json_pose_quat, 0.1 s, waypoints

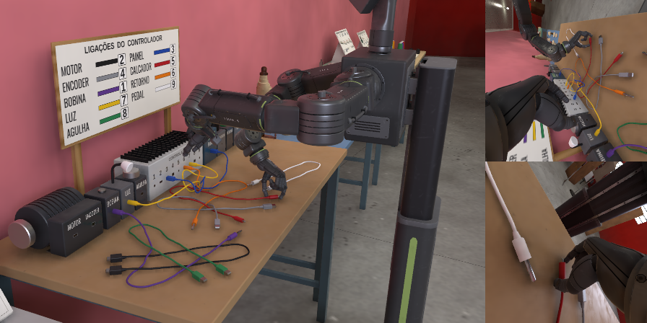R 329 43 12, -4 26 -96, -99 -12 1, 21, tips 12 16 104, 13 63 105, 5 36 62, -8 34 55, -18 33 49. L 450 368 239, 57 -4 -82, 8 100 0, 17, tips 13 -18 104, 13 -60 105, 6 -36 62, -8 -34 56, -18 -33 50. Base. Camera -153 1487 652, 36 -87 -33, -92 -39 2
{"right": {"position": [0.329, 0.043, 0.012], "rotation": [0.084, -0.742, 0.657, 0.104], "gripper": 0.021, "thumb": [0.012, 0.016, 0.104], "index": [0.013, 0.063, 0.105], "middle": [0.005, 0.036, 0.062], "ring": [-0.008, 0.034, 0.055], "little": [-0.018, 0.033, 0.049]}, "left": {"position": [0.450, 0.368, 0.239], "rotation": [0.299, 0.039, 0.953, -0.011], "gripper": 0.017, "thumb": [0.013, -0.018, 0.104], "index": [0.013, -0.060, 0.105], "middle": [0.006, -0.036, 0.062], "ring": [-0.008, -0.034, 0.056], "little": [-0.018, -0.033, 0.050]}, "base": [0.000, 0.000, 0.000]}

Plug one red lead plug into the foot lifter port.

{"right": {"position": [0.329, 0.043, 0.016], "rotation": [0.083, -0.742, 0.657, 0.104], "gripper": 0.000, "thumb": [0.013, 0.034, 0.101], "index": [0.014, 0.047, 0.102], "middle": [0.005, 0.037, 0.058], "ring": [-0.008, 0.035, 0.052], "little": [-0.017, 0.033, 0.048]}, "left": {"position": [0.451, 0.367, 0.238], "rotation": [0.299, 0.043, 0.953, -0.013], "thumb": [0.012, -0.018, 0.104], "index": [0.013, -0.061, 0.105], "ring": [-0.008, -0.034, 0.055]}}
